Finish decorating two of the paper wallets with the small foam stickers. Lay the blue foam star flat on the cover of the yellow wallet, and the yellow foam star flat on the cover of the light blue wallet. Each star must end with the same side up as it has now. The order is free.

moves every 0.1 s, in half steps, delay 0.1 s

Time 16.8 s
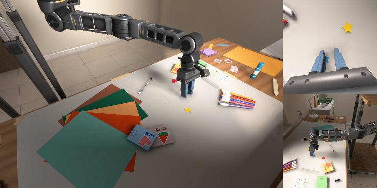C544 R554611362510597478417495444028e477557431

R500486503500500497518
R504480504501500496500
R509480508503500497500
R513482512503500497500
R516486515501500496500
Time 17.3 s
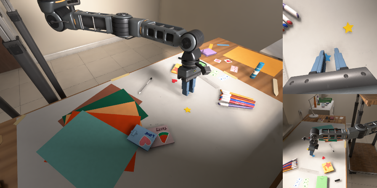C544 R556608363512597479417498444033e477555430

hold
R500494503
hold
R499496501
hold
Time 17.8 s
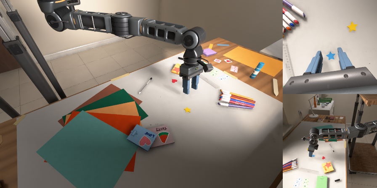C544 R558607365513597479417499444046e477554430

hold
R497502500
R497508497
R499508499
R497508500
R496508502
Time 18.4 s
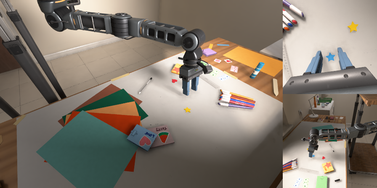C544 R558610364513597479417499444046e477556429

R497506500
R499504501
R497504500
R499502501
R497502500
